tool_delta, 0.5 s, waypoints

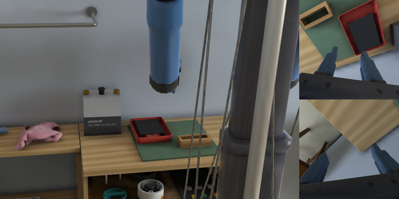R 462 608 1729, -1 99 10, -93 -4 37, 94. L 87 603 1642, -1 100 0, -93 -1 36, 50. Base. Camera 813, 1 37 93, 100 -3 0

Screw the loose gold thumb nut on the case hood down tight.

R500500500 L498494500501500496500 B499500500
